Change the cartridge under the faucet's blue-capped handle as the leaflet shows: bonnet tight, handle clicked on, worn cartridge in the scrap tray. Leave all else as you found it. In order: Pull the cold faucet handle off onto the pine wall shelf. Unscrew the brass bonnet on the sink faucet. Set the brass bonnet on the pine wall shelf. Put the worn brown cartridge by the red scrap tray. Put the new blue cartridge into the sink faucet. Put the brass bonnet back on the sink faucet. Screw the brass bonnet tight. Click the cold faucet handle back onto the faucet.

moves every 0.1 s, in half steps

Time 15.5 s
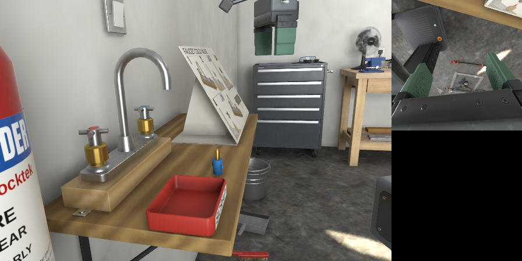C515 R538501405500600499483501599094e572423333

hold
B503500494
B510500480
B520499461
R498500501 B527499446
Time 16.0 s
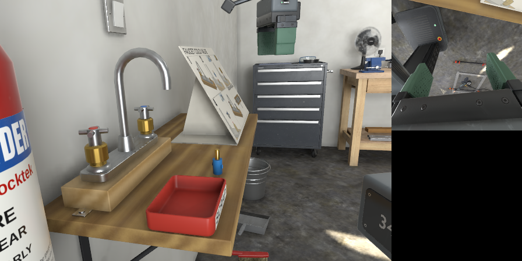C515 R541501409500600499491501600094e569423334

B531498439
B530498441
B526499449
B518499466
B509500484
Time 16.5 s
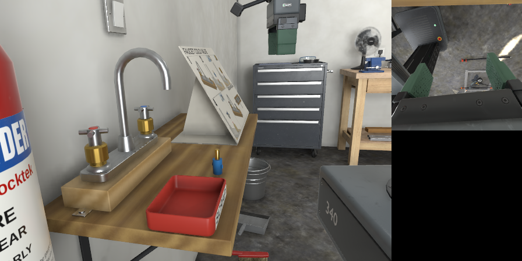C515 R546501417500600499509501600094e560423338

R502500499
hold
hold
hold
hold
hold
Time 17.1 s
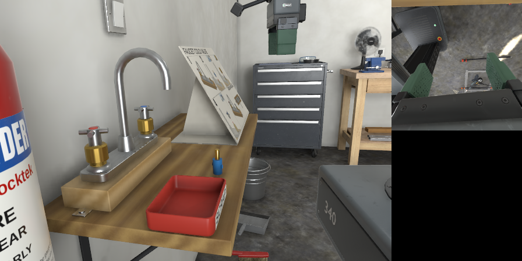C515 R546501417500600499509501600094e560423338

R483502498500496500460
R461506495500492500500
R433514492500484500500
R411518491500480500500
R397520489501476502500
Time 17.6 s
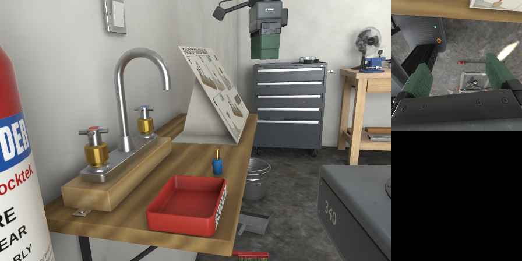C515 R533504415500600499498501600088e556424340

R393520490501476502500
R390522490500474500500
R390524493500474500500
R389524495501474502500
R391522497501476502500
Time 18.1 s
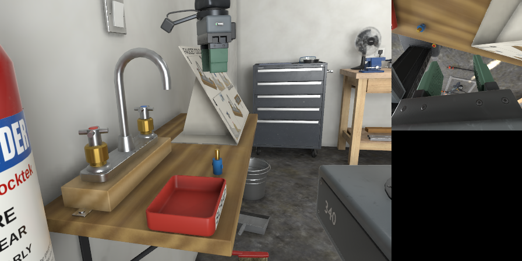C515 R504509413501600500475500597054e544429345

R390522500501476502500
R390522503500474500500
R394522507500474500500
R402522511500478503500
R426518510500484503500
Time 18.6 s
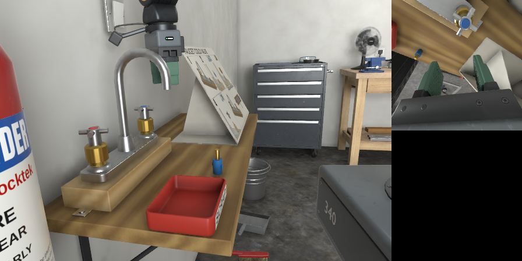C515 R476515414500600500454500589054e529440352

R452512507501490502500
R475506504501494502500
hold
hold
hold
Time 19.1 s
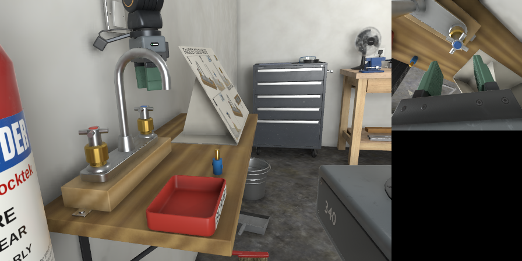C515 R469517414500600500450500587054e525445354

hold
R494512499
R488524497
R481540495500498500500
R478548495
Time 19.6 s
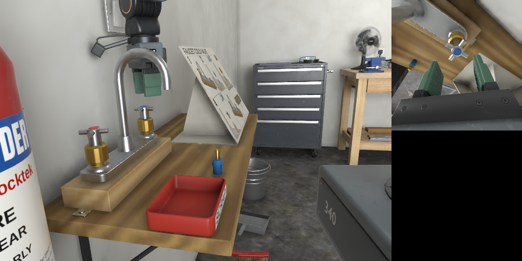C515 R467522414500600500450500586054e523447355

R483548495
R492540499
R500532500
R500526500
R500516500
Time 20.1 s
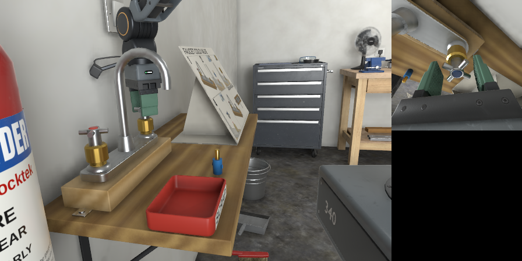C515 R465532413500600500449500586054e520451357

hold
hold
R502500499500500500460
R500500500500500500460
R500500500500500500460
hold
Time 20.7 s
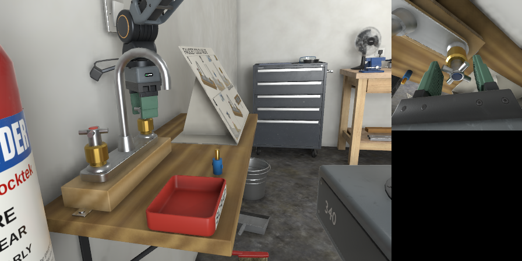C515 R465533413500600500449500586049e520452357

R500500500500500500460
R502500499499500498460
R500496500
R500488500
R500478500
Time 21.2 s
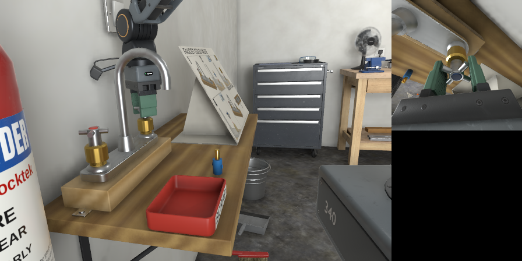C515 R465532413500600500449500586039e520452357

R500474500
R500472500
R500472500
R500476500
R500484500
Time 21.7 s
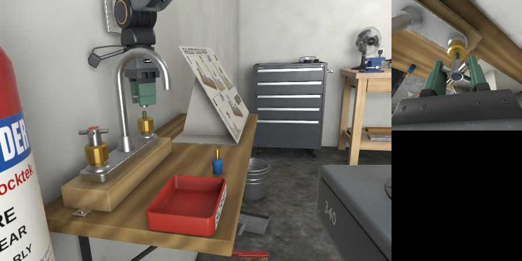C515 R465525413500600500449500586039e521449356

hold
hold
hold
R513498494500504500500
R529498488500512500500
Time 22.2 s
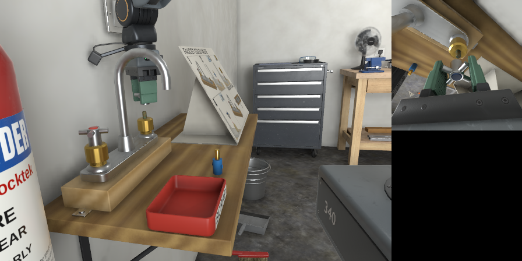C515 R467524413500600500451500587039e522448355

R548506480501522502500
R560524476500528500500
R563548476500532500500
R557566478500536500500
R546576481500538500500
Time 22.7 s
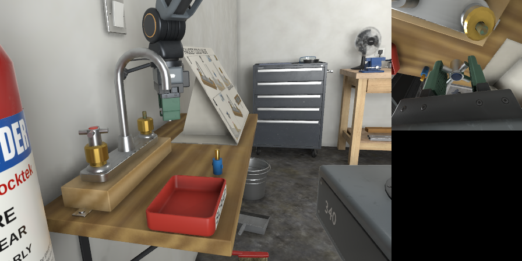C515 R482535407500600500478500598039e528441352

R537580486500536500500
R528580491499534498500
R519572492500530500500
R511558494500522500500
R505542496500512500500
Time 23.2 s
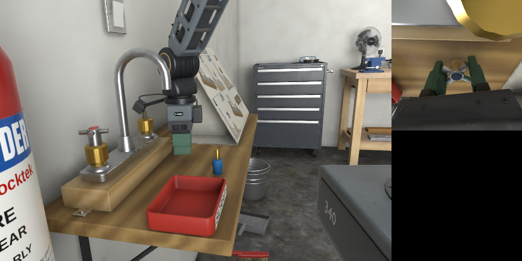C515 R487554405500600500504500600039e527446357

R502528499500506500500
R500520500500502500515
R500512500
hold
hold
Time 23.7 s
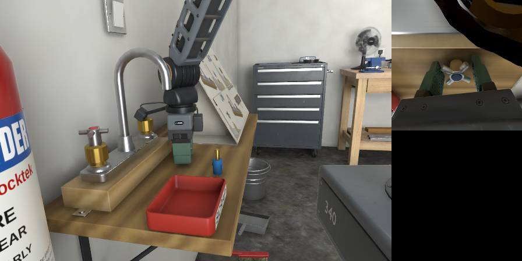C515 R487558405500600500506500600053e525448358

hold
hold
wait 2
R500484500
R500468500500500500496
R497456500500502500500
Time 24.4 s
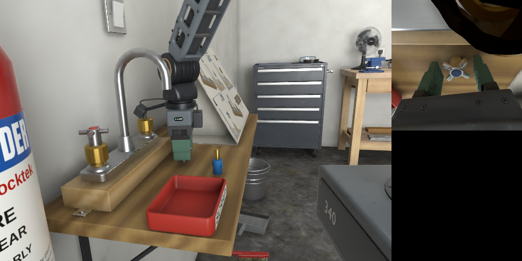C515 R487555405500600500506500600054e526446357

R491454502500506500500
R479454506500516500500
R470454511500528500500
R463450511500534500500
R460446511500536500500
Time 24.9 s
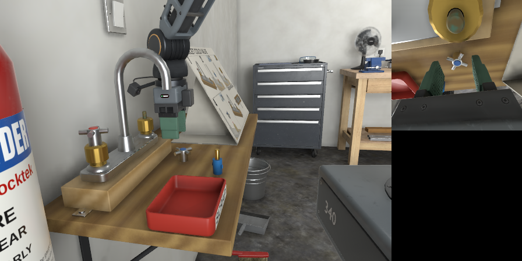C515 R481542407500600500524500597050e527443354

R456444512500538500500
R452446517498538501500
R449460522500536503500
R449478525500534500500
R458500521500526500500
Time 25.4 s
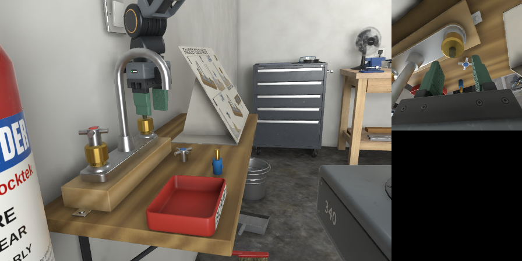C515 R469530411500600500555500584050e522447355

R471518515500516500500
R486530508
R495536504501502502500
R500538500
R502532499500504500500
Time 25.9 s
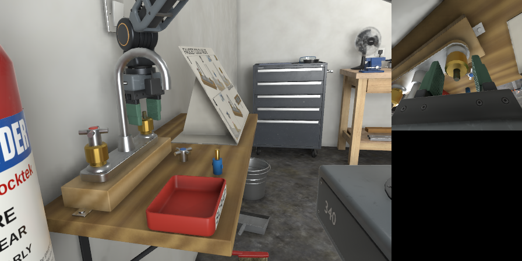C515 R465538413500600500561500579050e519454358

R500518500500526500500
R500506500500550500500
R500500500500562500500
R500500500500562500478
R500500500500548500500
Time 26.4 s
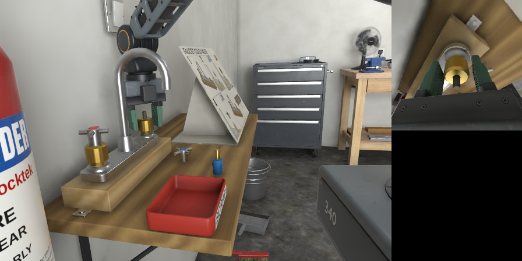C515 R465540413500600500588500547050e518455358

R502498499500530500500
R500498500500514500500
R500500500
hold
hold
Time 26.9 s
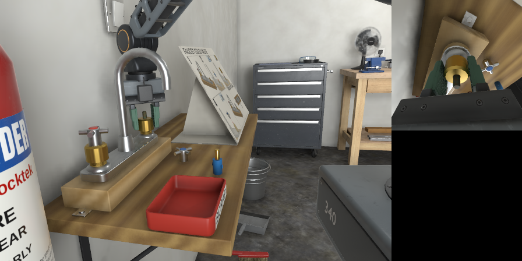C515 R465540413500600500594500534037e518455358

hold
hold
R500500500500456500500
R500500500500414500500
R500502500500396500500
R500502500500396500500
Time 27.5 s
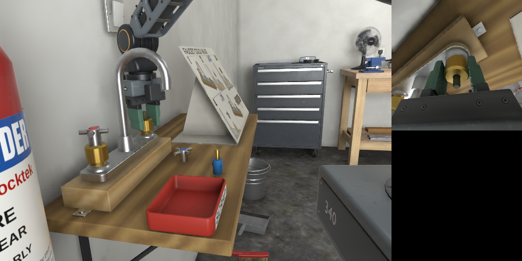C515 R465540413500600500559500581037e518455358

R500502500500396500500
R500502500502396499500
R500502500502396499500
R500502500502396499500
R500502500502396499500
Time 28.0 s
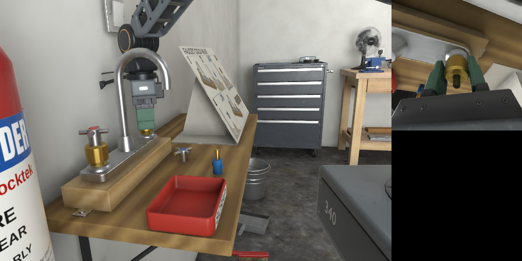C515 R465540413500600500467500595037e519455358

R500502500502402499510
R502502499502430499500
R502502499502466499500
R499500498502510499500
R497498500501548502500
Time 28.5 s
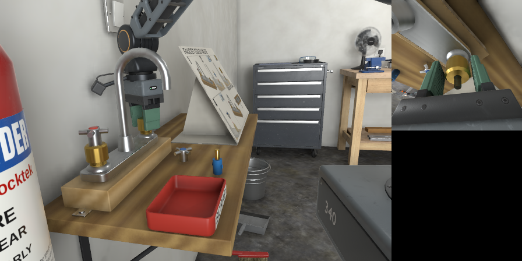C515 R465540413500600500439500579047e518455358

R498498501501582502500
R501498502500602500500
R500498500500612500500
R500500500500614500500
R500500500498612501500
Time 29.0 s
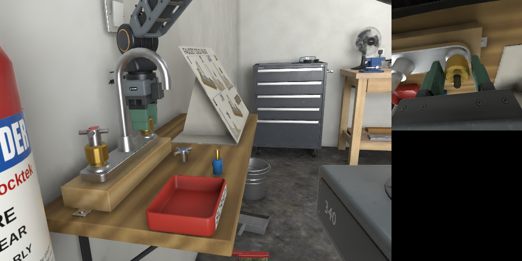C515 R465540413500600500530500595047e518455358

R500500500498612501500
R500500500500614500500
R500500500500608500481
R500500500501576502500
R500500500501536502500
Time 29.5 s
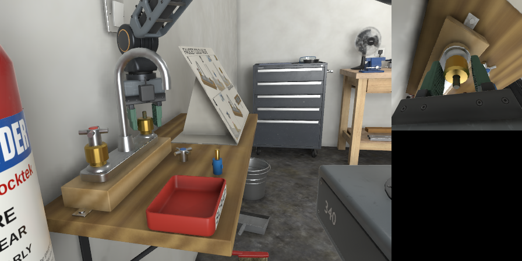C515 R465540413500600500592500540045e518455358

R500500500500490500500
R500500500500452500500
R500500500500418500500
R500500500499396498500
R500500500500388497500
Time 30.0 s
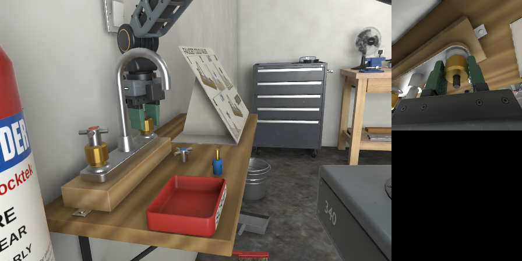C515 R465540413500600500551500586036e519455358

R500500500502388499500
R500500500502386499500
R500500500502386499500
R500500500502386499500
R500500500500394500510
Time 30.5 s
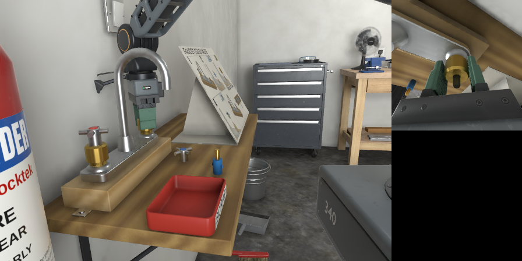C515 R465540414500600500452500587036e518455358

R499502498500424500500
R500502497500464500500
R500500497500510500500
R500498500501548502500
R501498502501582502500
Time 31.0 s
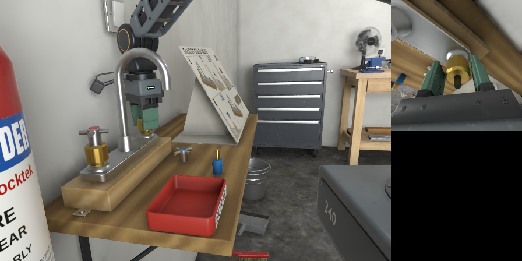C515 R465540413500600500450500587046e519454358

R501500502500604500500
R498500501500612500500
R498500501500612500500
R500500500500612500500
R502500499498614501500
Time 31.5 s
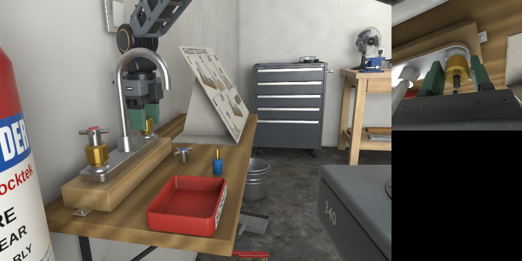C515 R465540413500600500549500587046e518455358

R500500500500614503500
R500500500501606502481
R500500500500574500500
R500500500500536500500
R500500500500490500500
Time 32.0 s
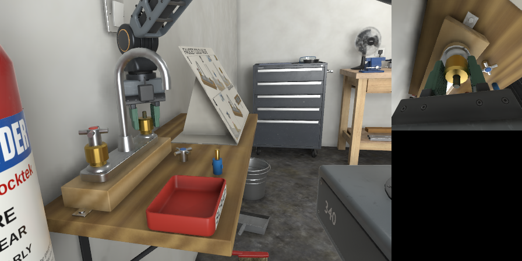C515 R465540413500600500592500540037e519454358

R500500500500452500500
R500500500500418500500
R500500500500398500500
R500500500502390499500
R500500500502388499500
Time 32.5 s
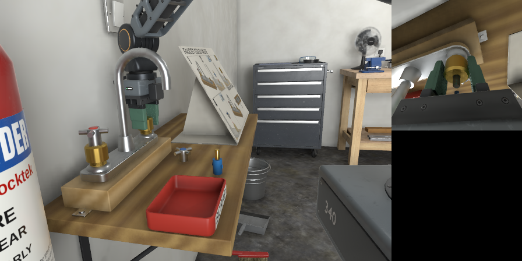C515 R465540413499600500532500595037e519454358

R500500500502386499500
R500500500502386499500
R500500500502386499500
R500500500503392498510
R500500500503424498500
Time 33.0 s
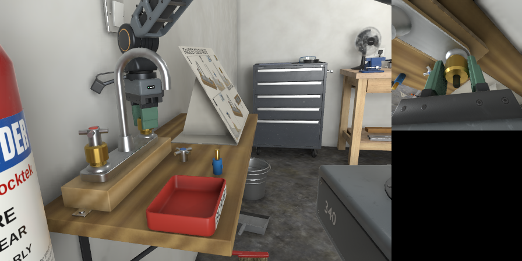C515 R465540414500600500438500578037e519455358

R500500497502464499500
R500500497501510502500
R500500497501548502500
R500498500500582500500
R500498503500604500500
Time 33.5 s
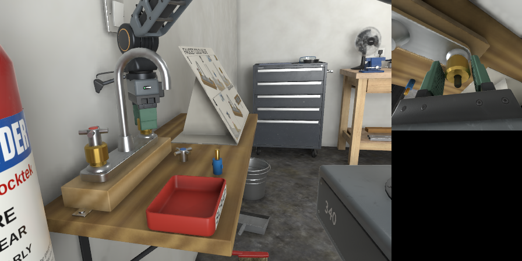C515 R465540413500600500468500595047e519454358

R498500501500612500500
R500500500500614500500
R500500500500614500500
R500500500501612502500
R500500500500612503500
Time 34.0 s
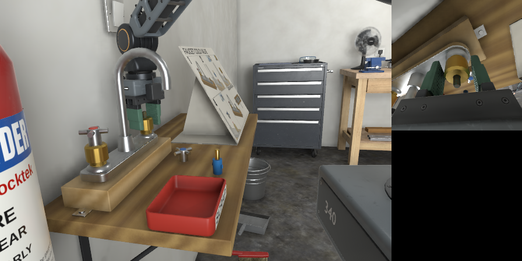C515 R465540413500600501566499575047e518454358

R500500500498606501481
R500500500500576500500
R500500500500540500500
R502500499500516500500
hold
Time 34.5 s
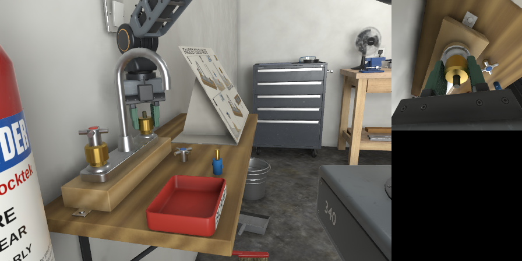C515 R465540413500600500593500536037e518455358

hold
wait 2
R500500500500458500500
R500500500500416500500
R500500500500398500500
R500500500502396499500
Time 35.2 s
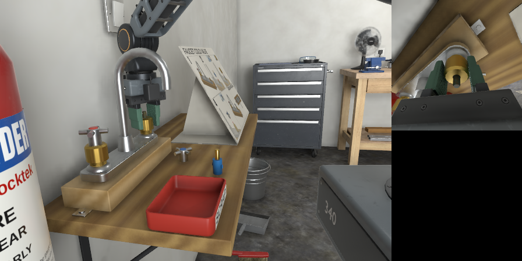C515 R465540413500600500565500576036e519454358

R500500500502396499500
R500500500502398499500
R500500500502398499500
R500500500502396499500
R500500500502396499500
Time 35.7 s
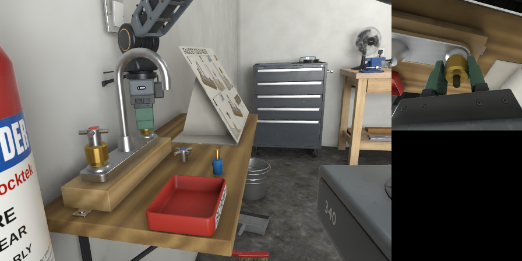C515 R465540413500600499476500597036e519455358

R500500500502402499511
R500500500502430499500
R500500497502466499500
R500500497502506499500
R500498500503540500500
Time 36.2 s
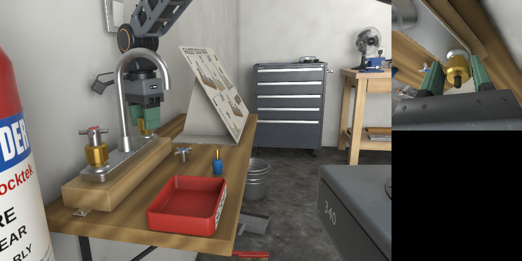C515 R465540413500600500434500575047e519455358

R500498503501572502500
R500500500500594500500
R500500500500604500500
R500500500500606500500
R500500500498606501500
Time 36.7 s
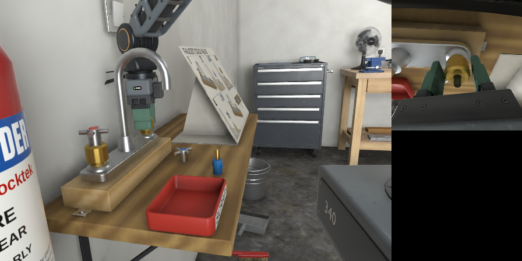C515 R465539413500600500511500599047e519454358

R500500500498604501500
R500500500500604500500
R500500500500600500481
R500500500501572502500
R500500500500536500500
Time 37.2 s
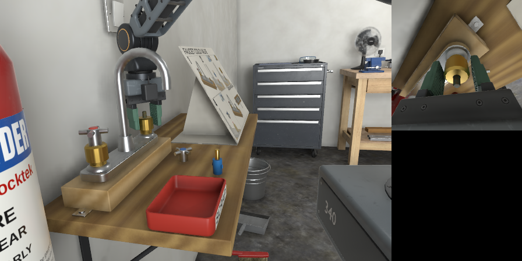C515 R465540413500600500583500556042e519454358

R500498500500494500500
R500500500500460500500
R500500500500428500500
R500500500500406500500
R500500500500396500500
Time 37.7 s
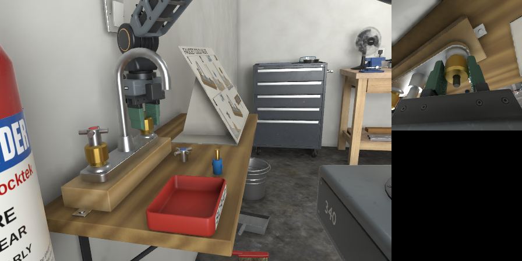C515 R465539413500600500552500585037e519454358

R500500500502394499500
R500500500502394499500
R500500500502394499500
R500500500502394499500
R499500498502400499510
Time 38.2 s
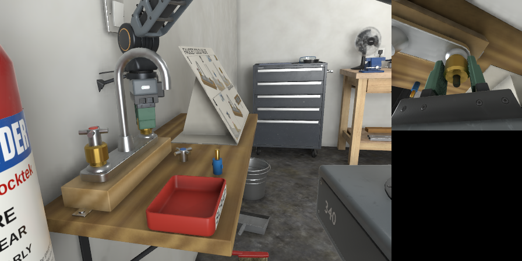C515 R465539414500600500459500591037e519454358

R499500498502428499500
R500500497502466499500
R500500497502506499500
R500498500501540502500
R500498503501572502500
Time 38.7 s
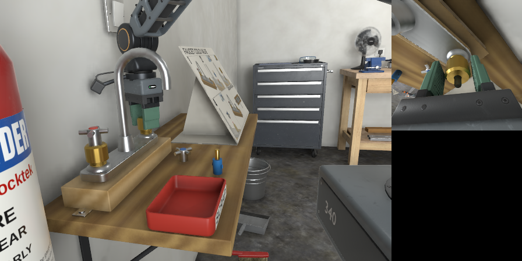C515 R465539413500600500441500581047e519454358

R501500502500594500500
R500500500500604500500
R499500498500606500500
R500500500498606501500
R500500500498606501500
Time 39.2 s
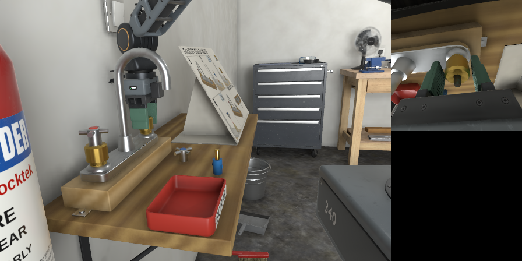C515 R465539413500600500529500596047e519454358

R500500500500606500500
R500500500500600500481
R500500500500570500500
R500500500500534500500
R500500500500494500500
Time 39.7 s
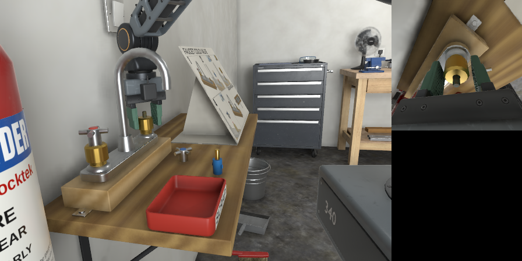C515 R465539413500600500585500553044e519455358

R500500500500460500500
R500500500500428500500
R500500500500406500500
R500500500500396500500
R500500500500394500500
